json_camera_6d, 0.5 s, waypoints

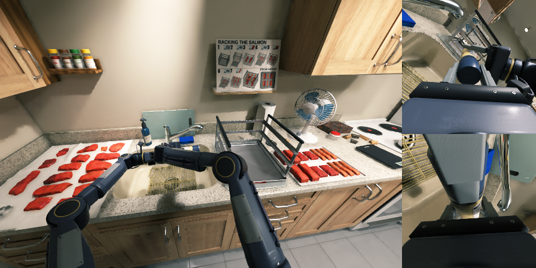R -105 106 803, 30 8 95, -18 -98 13, 58. L -188 115 774, 96 -15 22, 18 -21 -96, 50. Base. Head -8 32. Camera 808, 0 -85 -53
{"right": {"position": [-0.105, 0.106, 0.803], "rotation": [-0.937, 0.207, 0.280, -0.175, -0.975, 0.135], "gripper": 0.058}, "left": {"position": [-0.188, 0.115, 0.774], "rotation": [-0.189, -0.966, 0.179, 0.183, -0.214, -0.960], "gripper": 0.050}, "base": [0.000, 0.000, 0.000], "head": [-0.138, 0.560]}

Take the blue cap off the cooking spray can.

{"right": {"position": [-0.105, 0.106, 0.804], "rotation": [-0.937, 0.207, 0.282, -0.176, -0.976, 0.131], "gripper": 0.057}, "left": {"position": [-0.187, 0.115, 0.771], "rotation": [-0.246, -0.644, 0.724, 0.022, -0.751, -0.660], "gripper": 0.040}, "base": [0.000, 0.000, 0.000], "head": [-0.139, 0.560]}
